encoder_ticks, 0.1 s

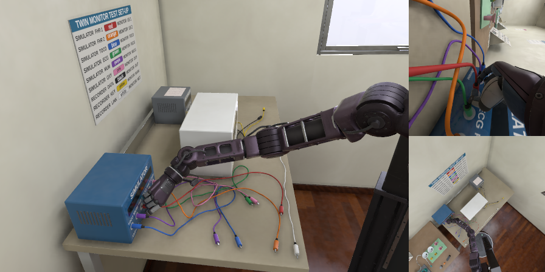R joints -12 52 35 54 -76 42 52, 357 -675 48, 44 -62 -65, 84 54 5, 3, tips 15 28 90, 16 48 92, 6 38 52, -9 37 46, -19 35 42. Torso joints 713. Base. Camera 735 -110 666, -67 -56 -49, -62 78 -4
1906,2638,2451,2657,1180,2522,2644,3,15,28,90,16,48,92,6,38,52,-9,37,46,-19,35,42,713,0,0,2048

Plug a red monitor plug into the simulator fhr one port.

1918,2641,2447,2642,1182,2526,2634,0,17,47,78,19,29,78,6,38,52,-8,37,46,-18,35,42,713,0,0,2048
